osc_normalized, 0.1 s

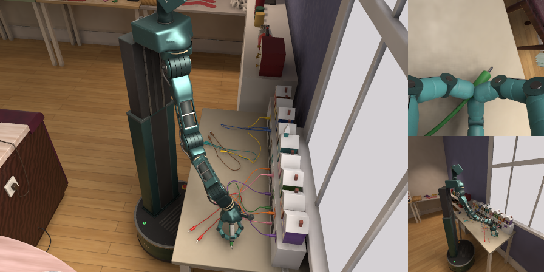R 571 -213 29, 38 -41 -83, -36 -89 28, 2, tips 0 -11 136, 5 3 133, -9 5 136. Base. Camera 939 -867 1309, -47 57 -67, 77 64 2

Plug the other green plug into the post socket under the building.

[0.001, 0.000, 0.056, 0.000, 0.000, 0.000, 1.00, 0.000, 0.000, 0.000, 0.000, 0.000, 0.000, 0.000, 0.000, 0.000, 0.000, 0.000, 0.000]
